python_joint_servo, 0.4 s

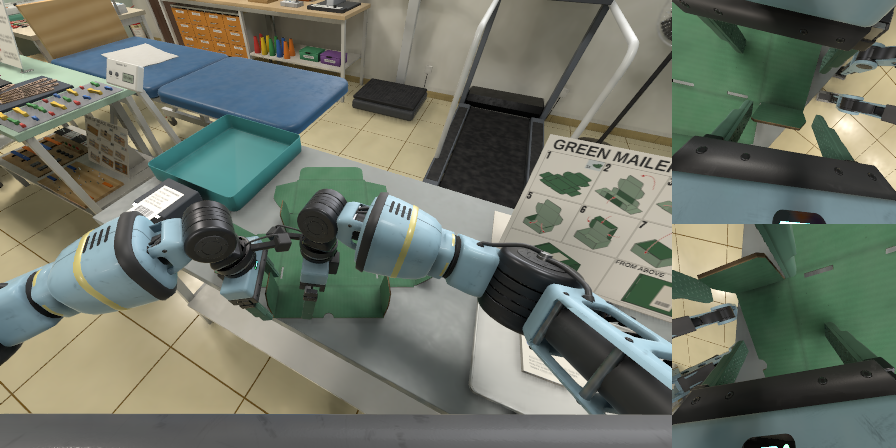R joints 82 6 -76 80 70 -87 -19, 446 56 24, -14 17 -97, 99 -1 -14, 108. L joints 75 42 -68 114 69 -83 -25, 425 136 47, 2 -24 -97, -100 -1 -1, 83. Torso joints 444. Base. Head 0 49. Camera 167 -1 555, 66 0 -75, 0 -100 0
right.servo_j([1.439, 0.105, -1.333, 1.400, 1.226, -1.525, -0.330])
right.gripper.move(0.108)
left.servo_j([1.306, 0.734, -1.188, 1.987, 1.200, -1.451, -0.430])
left.gripper.move(0.083)
torso.move(0.444)
base.move(0.000, 0.000, 0.000)
head.move(0.002, 0.852)

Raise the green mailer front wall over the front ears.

right.servo_j([1.426, 0.092, -1.332, 1.340, 1.254, -1.522, -0.373])
right.gripper.move(0.110)
left.servo_j([1.313, 0.735, -1.183, 1.976, 1.208, -1.452, -0.441])
left.gripper.move(0.084)
torso.move(0.443)
head.move(-0.001, 0.851)
